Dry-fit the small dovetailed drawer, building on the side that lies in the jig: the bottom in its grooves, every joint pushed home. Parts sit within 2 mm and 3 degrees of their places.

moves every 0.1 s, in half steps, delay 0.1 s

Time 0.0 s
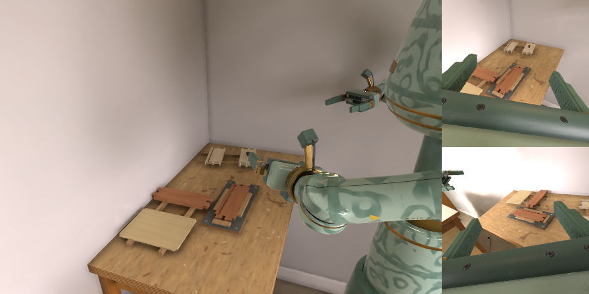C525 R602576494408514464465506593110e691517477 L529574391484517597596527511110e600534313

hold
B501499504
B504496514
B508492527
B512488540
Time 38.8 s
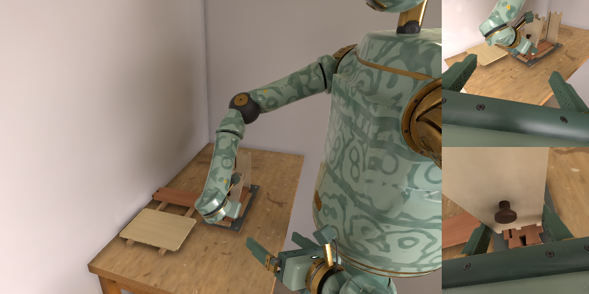C525 R502641444519556580591521465070e517562447 L525608367455517588588527540110e599580268

hold
hold
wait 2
R498498501
hold
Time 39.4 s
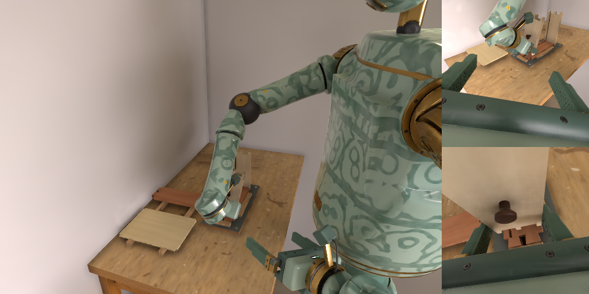C525 R502641444518556580591521465070e516562447 L525608367455517588588527540110e599580268

hold
hold
R500500489501500504500
R498502477503500507500
R497502474504498509500
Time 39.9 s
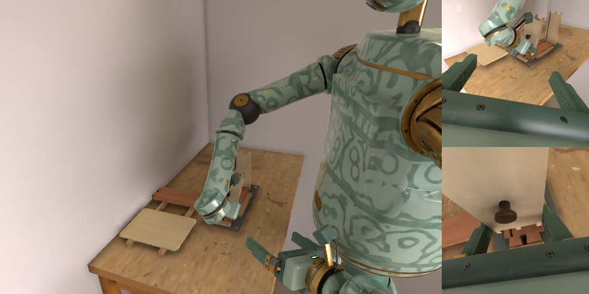C525 R502641443518556581591522465070e517562446 L525608367455517588588527540110e599580268

R497504475504498509500
R499512485503500507500
R500518496500500506500
R498512505
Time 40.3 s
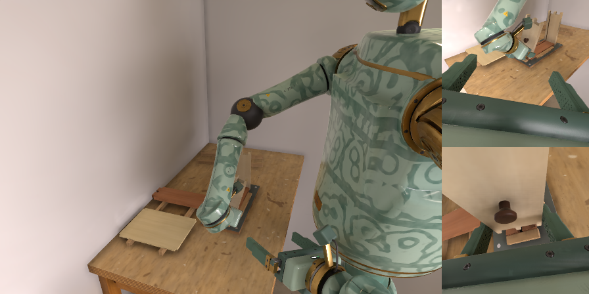C525 R501643438514555582590529466070e518564441 L525608367455517588588527540110e599580268

R495504510
R495502508497500493500
R495502504494500485500
R496502501494498483500
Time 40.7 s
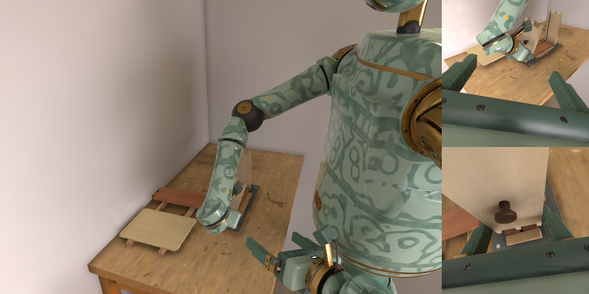C525 R500644439514556581590527465070e518565441 L525608367455517588588527540110e599580268

R496502501494498485500
R496504501494500485500
R496504501494500483500
R498502501494498483500
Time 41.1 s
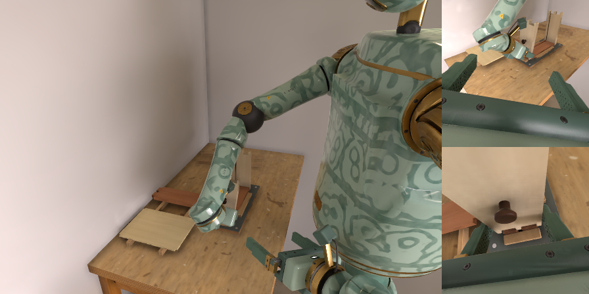C525 R500646440523558578593512464070e519566441 L525608367455517588588527540110e599580268

R498502501494500485500
R500504500
R501506497
R501512497
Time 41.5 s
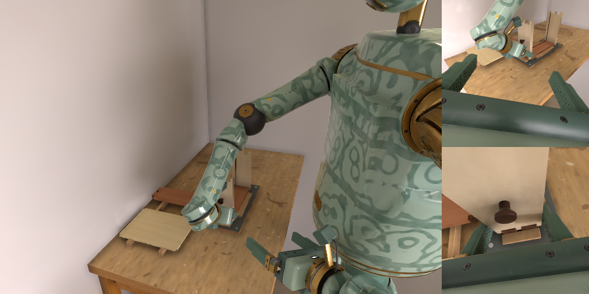C525 R499646440528558576593502464070e520567439 L525608367455517588588527540110e599580268

R502514499
R502508499500498500500
hold
hold
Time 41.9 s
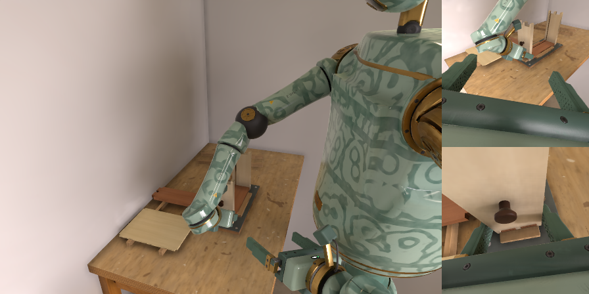C525 R499648440528558577593503465070e520569438 L525608367455517588588527540110e599580268

hold
R502506499500500500526
hold
hold
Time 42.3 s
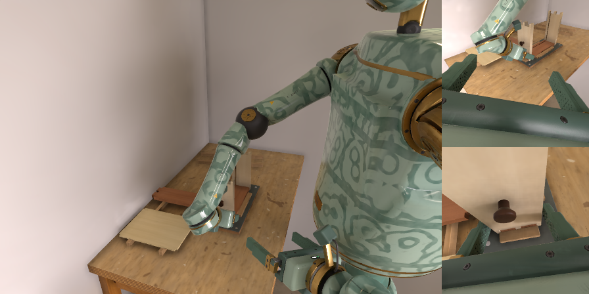C525 R500648439528557577594502465093e521569437 L525608367455517588588527540110e599580268

hold
R500498500
R499496498
R498492494
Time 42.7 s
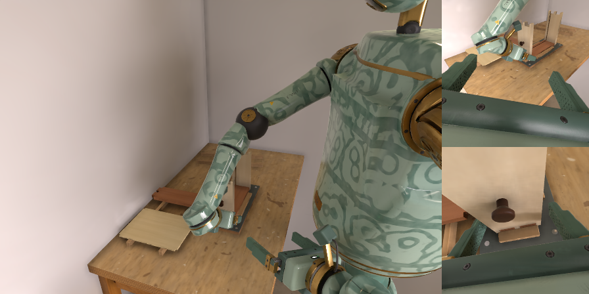C525 R499649439528558577594503465096e521569437 L525608367455517588588527540110e599580268

R496488489
R493486481
R491482476
R492482478
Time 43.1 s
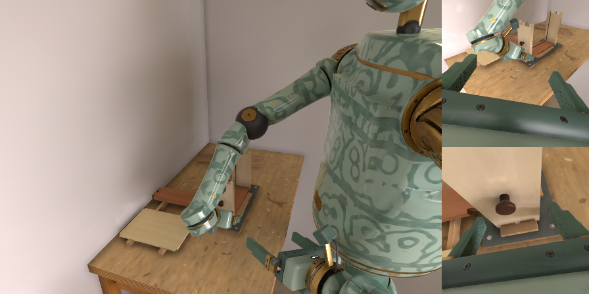C525 R498645435528558577593502465096e521568434 L525608367455517588588527540110e599580268

R493486481
R496492489
hold
hold
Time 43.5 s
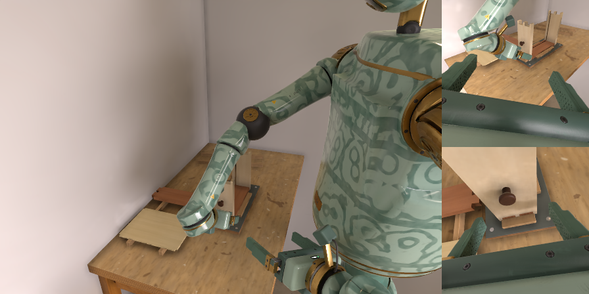C525 R497643433528558577594502465096e521567431 L525608367455517588588527540110e599580268

hold
R497496499496504501468
R495492498492508501500
R490488495490514502500
R485486493486518503500
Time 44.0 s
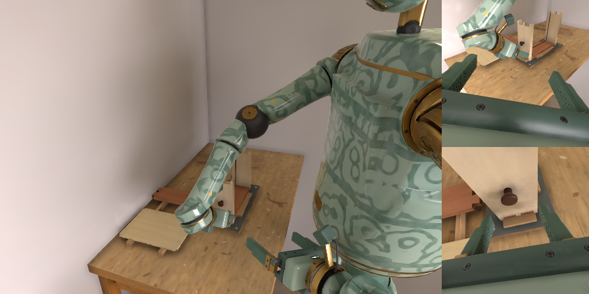C525 R496643432529560574592502462064e520566433 L525608367455517588588527540110e599580268

R480480492482524503500
R476476492478528504500
R475478490478528504500
R476476492478530504500
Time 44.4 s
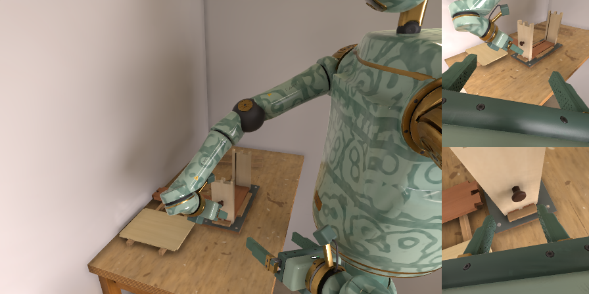C525 R491638430541571557583497444064e517562438 L525608367455517588588527540110e599580268

R478474491478530504500
R477474489479528506500
R477474489479530506500
R478476491478530504500
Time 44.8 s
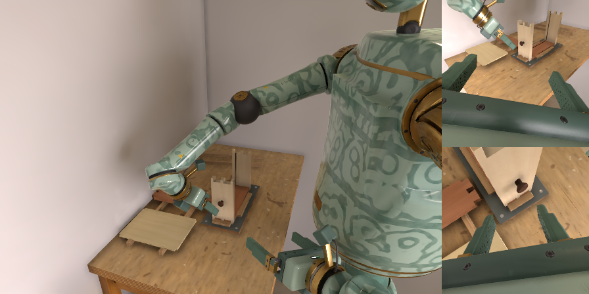C525 R486632428548581534569489428064e515558445 L525608367455517588588527540110e599580268

R478474491478530504500
R479474491479530506500
R480474492479528506500
R478472493479530506500
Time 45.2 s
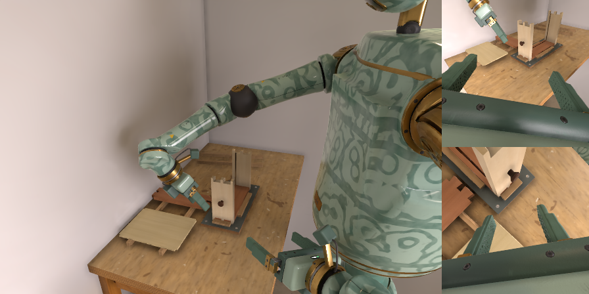C525 R482628426550586512554480418064e515556450 L525608367455517588588527540110e599580268

R478472493478530504500
R480474492478530504500
R481474494479530506500
R479472495479530506500
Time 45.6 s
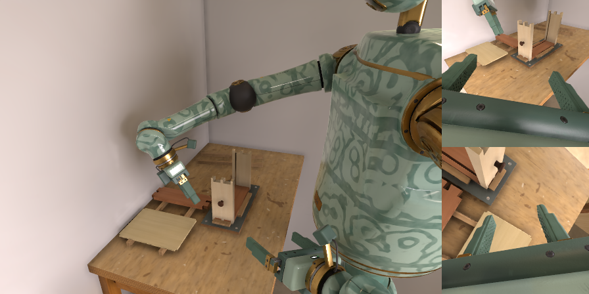C525 R476621424546587484533466412064e516556463 L525608367455517588588527540110e599580268

R481472494479530506500
R482474496479530506500
R482474498481530505500
R482474498481530505500
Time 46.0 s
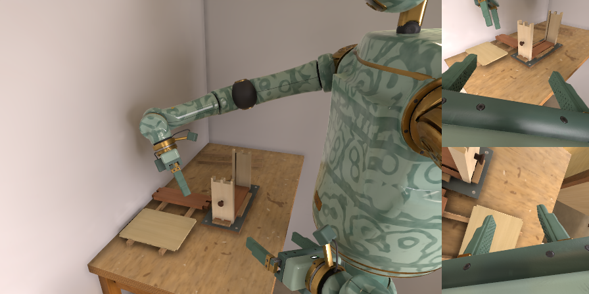C525 R472616423537585463517455412064e518557470 L525608367455517588588527540110e599580268

R482474498479530506500
R483476500479530506500
R485478501481528507500e529534532
R487480499483526506500e536562510
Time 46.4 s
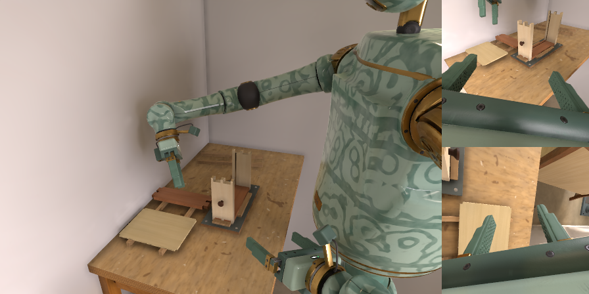C525 R468610423520579442498441419064e525563481 L525608367455517588588527540110e599580268

R487482500483526506500e541588483
R487484505481528507500e547596465
R487486511479530508500e548588456
R490490512482532509500e546578451
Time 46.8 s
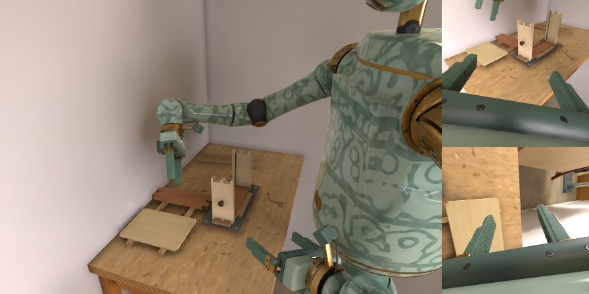C525 R465606424506572430487431428064e532578478 L525608367455517588588527540110e599580268

R494498513482532509500e545568449
R497504514482530509500e547560448
R500514517483528511500e551554453
R506528521483526513500e556550462
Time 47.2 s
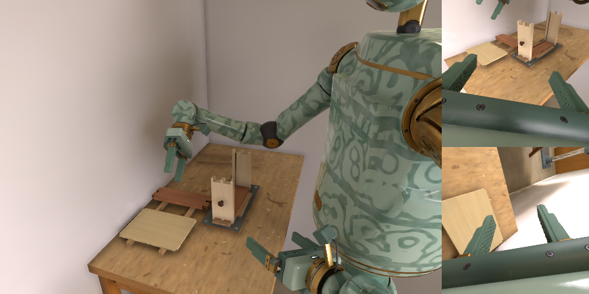C525 R463605427483561422476421443064e542593468 L525608367455517588588527540110e599580268

R514544525489520511500
R521558528495510508500
R525566527501502508500
R526568524506494504500
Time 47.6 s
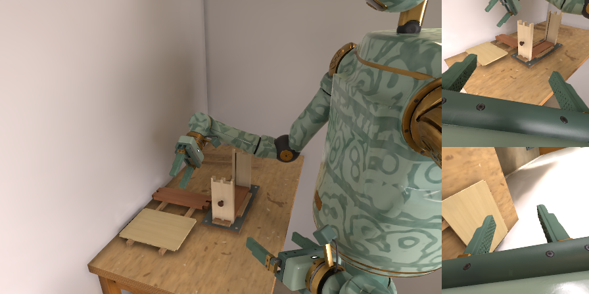C525 R467616434467552421476414454064e556603463 L525608367455517588588527540110e599580268

R522558519509490501500
R516542513509490501500
R509524507506494500500
R506510504
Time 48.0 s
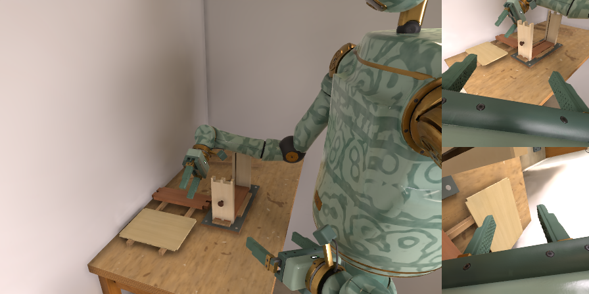C525 R471627437470555422480416449064e558603465 L525608367455517588588527540110e599580268

hold
hold
hold
R499514496
